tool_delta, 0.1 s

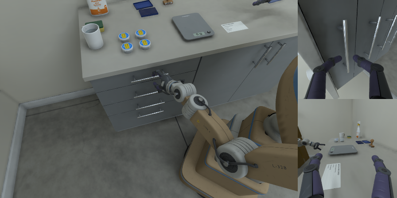R 511 422 901, -99 7 -14, -14 7 99, 126, tips 0 -74 146, 0 74 147. L 18 622 518, -46 53 71, 14 84 -53, 28, tips 0 23 146, 0 -22 146. Camera 1437, -2 84 54, 100 2 0

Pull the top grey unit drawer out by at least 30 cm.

R500500500500500500500 L494500531500500500501t500500500i500499500
